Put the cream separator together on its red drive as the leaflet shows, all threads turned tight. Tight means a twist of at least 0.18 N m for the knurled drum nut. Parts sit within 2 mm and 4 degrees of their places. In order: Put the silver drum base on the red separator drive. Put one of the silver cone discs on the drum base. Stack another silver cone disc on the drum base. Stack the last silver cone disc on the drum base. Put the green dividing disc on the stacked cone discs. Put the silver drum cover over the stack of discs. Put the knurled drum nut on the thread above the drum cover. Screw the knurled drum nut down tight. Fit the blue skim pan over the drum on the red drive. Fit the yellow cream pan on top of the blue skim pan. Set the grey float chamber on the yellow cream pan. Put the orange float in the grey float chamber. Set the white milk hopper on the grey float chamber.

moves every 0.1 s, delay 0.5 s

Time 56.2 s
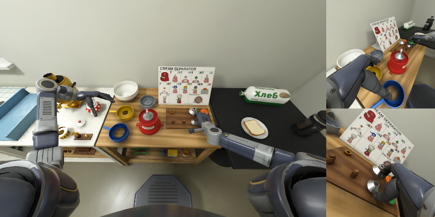C552 R560664351500593536500464593051t515514625i524580626m506579626r490540566l479539560e617594263 L418620345548582469445500416096t515512623i521394624m504394625r487393622l472396602e398605271 E500552

hold
R501501499501499501500t500505500i500494500m500494500
R501502499
Ri500494500m500494500
Rt500504500m500496500
Rt500502499i500497499m500498499
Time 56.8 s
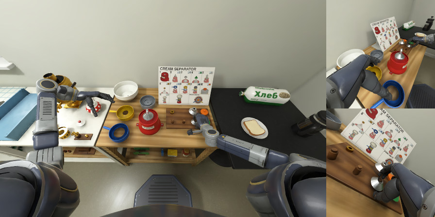C552 R559668351501593536501464593050t515515624i524580626m506579626r490540566l479539560e615597263 L418620345548582469445500416096t515512623i521394624m504394625r487393622l472396602e398605271 E500552

Rt500502499i500497499m500498499r500501498l500501498
Rt500503499i500495499m500497499r500500497l500500497
Rt500503500
Rr500500497l500500498
Rl500501498
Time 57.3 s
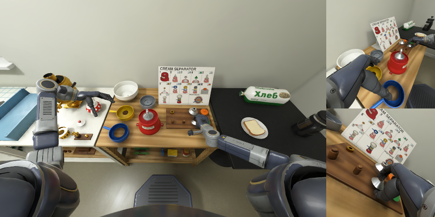C552 R559669351500593536500464593038t515520624i524574626m506573626r490540566l479539560e615597262 L418620345548582469445500416096t515512623i521394624m504394625r487393622l472396602e398605271 E500552

Rt500498500i499500500m500500501r500500502l500500502
Rt500498501r500501503
Rt500494500i500505500m500506500l501499503
Rt500493501i500508501m500508500r500500502
Ri500508500m500506499
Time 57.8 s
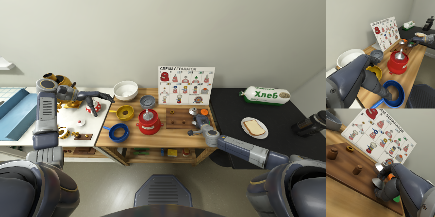C552 R560669351500593537500463593032t515524624i524571625m506571625r490540562l478539556e615598262 L418620345548582469445500416096t515512623i521394624m504394625r487393622l472396602e398605271 E500552

Rt500494500i500503500m500502500l500500501
Rt500494500
Rt500493500
Ri500499500
Rt500493501
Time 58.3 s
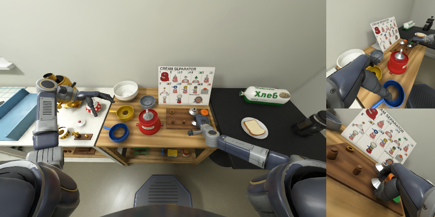C552 R559669351500593537500463593040t515521624i524575625m506576625r490541565l479539559e615598262 L418620345548582469445500416096t515512623i521394624m504394625r487393622l472396602e398605271 E500552

hold
Rt500493501
hold
hold
Rt500502500i500495500m500495500
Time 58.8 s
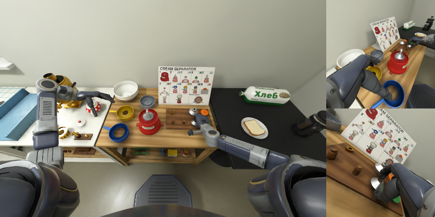C552 R560669351500593537500463593045t515518624i524578625m506578625r490540566l479539560e616597262 L418620345548582469445500416096t515512623i521394624m504394625r487393622l472396602e398605271 E500552

R500501498500500499500t500504500
Ri500495500m500495500
Rt500499500i500499500m500499500
Rt500503499i500498499m500499499r500500499l500501499
Rr500500497l501500498
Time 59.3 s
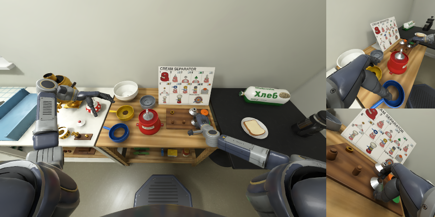C552 R560668351500593536500464593046t515517624i524578625m506578625r490540566l479539560e616597262 L418620345548582469445500416096t515512623i521394624m504394625r487393622l472396602e398605271 E500552

Rt500504500i500497500m500498500l501500497
Rm500498500r500500497l501500497
Rr500501498
Rr500501498
Rl500501499
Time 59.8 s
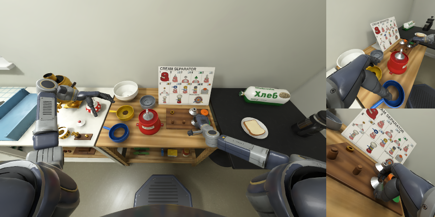C552 R559669350500593536500464593040t515519624i524574625m506573625r490540566l479539560e616597262 L418620345548582469445500416096t515512623i521394624m504394625r487393622l472396602e398605271 E500552

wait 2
R501499499
R501498499
R500496500
R500495500t500505499i499496499m500497499r500500499
R500493499m500498500
R501490499
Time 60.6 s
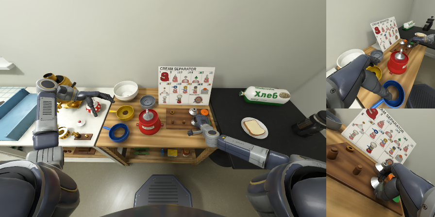C552 R560669350500593536500464593038t515520625i524574626m506573625r490541561l479540555e616597262 L418620345548582469445500416096t515512623i521394624m504394625r487393622l472396602e398605271 E500552

R501483499t501505499
R500473499e508481507
R499461499e511473510
R496453499e511469511
R491450499e508469514
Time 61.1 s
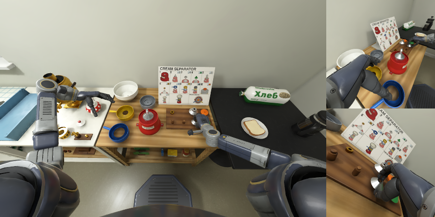C552 R559667350500593536500464593037t515520624i524573625m506572625r490541561l479540555e616596262 L418620345548582469445500416096t515512623i521394624m504394625r487393622l472396602e398605271 E500552

R485450499e504472517
R476454498e497479524
R468460498e491486531
R460469498501500500500e482499537
R454476498502500500500e474507542
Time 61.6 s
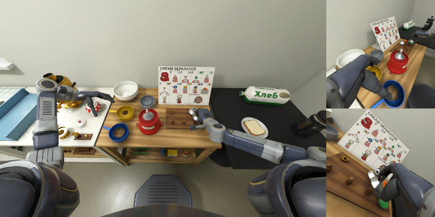C552 R559650350500593536500464593037t515521624i523573625m506572625r490541561l479540555e621585265 L418620345548582469445500416096t515512623i521394624m504394625r487393622l472396602e398605271 E500552

R450485497e466512544
R449492497501500500500e459514543
R448496497e454516540
R448499497502500500500e450514536
R448500497e448511532
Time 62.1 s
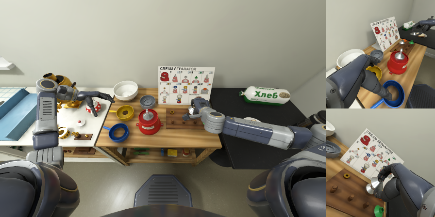C552 R542626350500593537500463593037t515521624i523573625m506572625r490541561l479540555e615576284 L418620345548582469445500416096t515512623i521394624m504394625r487393622l472396602e398605271 E500552

R448500497e447510526
R448499497501500501500e446507521
R448499497e446504517
R449500497e447503512
R453500497501499500500e451501507
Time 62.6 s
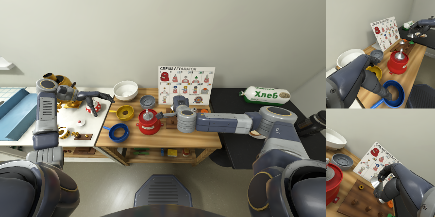C552 R513623348501592539500461592037t515521624i523573625m506572625r490541561l479540555e589584305 L418620345548582469445500416096t515512623i521394624m504394625r487393622l472396602e398605271 E500552

R466503497e464501503
R479506498
R491504499501500501500
hold
hold
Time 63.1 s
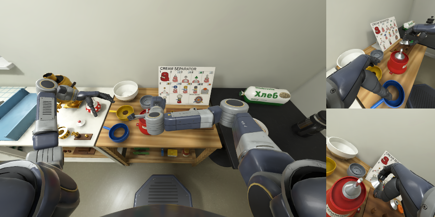C552 R485623347500592540500460592037t515521624i523573625m506572625r490541561l479540555e561586313 L418620345548582469445500416096t515512623i521394624m504394625r487393622l472396602e398605271 E500552

Rt499504500
hold
hold
R501505499502500496500
R501510499503500493500
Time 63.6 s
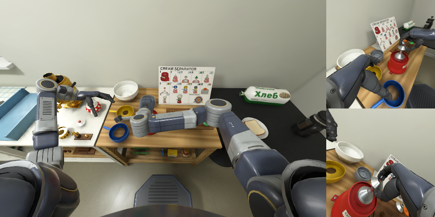C552 R477624347500591541500459591037t515521624i523573625m506572625r490541561l479540555e555587313 L419620345548582469445500416096t515512623i521394624m504394625r487393622l472396602e398605271 E500552

R501512498502500495500
R501511498
R501510499
R501509499t501505499i500497500m500498499
R501508499
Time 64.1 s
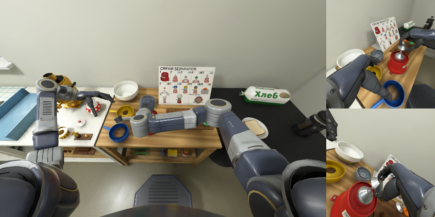C552 R477626347504590543498457590037t514520625i523573625m506572625r490541561l479540555e553587313 L418620345548582469445500416096t515512623i521394624m504394625r487393622l472396602e398605271 E500552

R501508499e499500500
R501508499
R501507499
R501507499
R501507499
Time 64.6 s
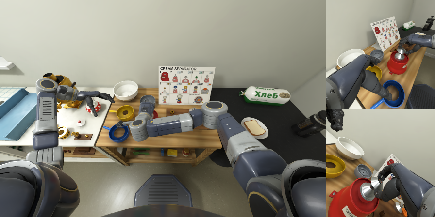C552 R477632347506590543497457590037t514521624i524573625m506572625r490541561l479540555e552590312 L419620345548582469445500416096t515512623i521394624m504394625r487393622l472396602e398605271 E500552

R501507499
R501507499
R501504499
hold
hold
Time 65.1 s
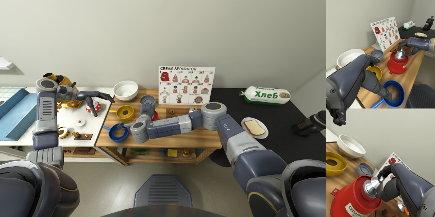C552 R477636347506590544497457590036t515521624i524573626m506572625r490541561l479540555e552591311 L419620345548582469445500416096t515512623i521394624m504394625r487393622l472396602e398605271 E500552

Rt501502500i500498500m500499500
Rt500501500i500500501m500500501
Rt500498500i500502500m500502500
Rt500497500i500503500m500503500
Rt500496500i500504499m500504499
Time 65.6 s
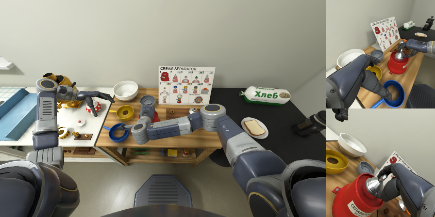C552 R477639347506590543497457590036t515521624i524573626m506572625r490541561l479540555e552592310 L419620345548582469445500416096t515512623i521394624m504394625r487393622l472396602e398605271 E500552

Rt500495500i500506500m500506500r500500501l500500501
Ri500504500r500500502l500500502
Rt500498500r500499504l500499503
hold
Rr500500502l500499502
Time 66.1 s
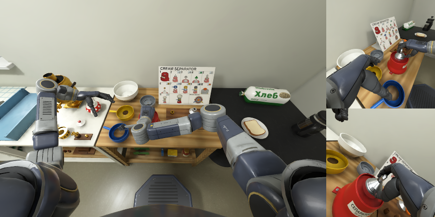C552 R477639347506590543497457590041t515518624i524575626m506574625r490541561l479540555e552592310 L419620345548582469445500416096t515512623i521394624m504394625r487393622l472396602e398605271 E500552

Rr500500502
hold
R501494499
R501484499l501500501
R501472499e500487506
R501464499e500482508
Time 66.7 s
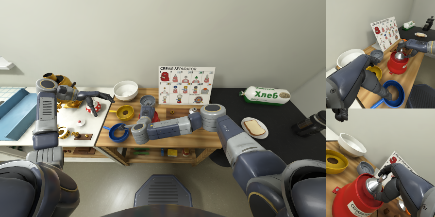C552 R477639347506590543497457590050t515514624i524579626m506579625r490540565l478539559e552592311 L419620345548582469445500416096t515512623i521394624m504394625r487393622l472396602e398605271 E500552

R501464499
R501472499
R501483499
hold
hold
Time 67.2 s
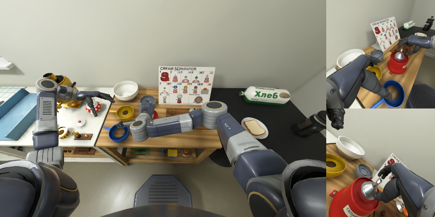C552 R477628347506590544497457590050t515514624i524579626m506579625r490540566l479539560e552587313 L419620345548582469445500416096t515512623i521394624m504394625r487393622l472396602e398605271 E500552

hold
R501499499
hold
hold
R502499499
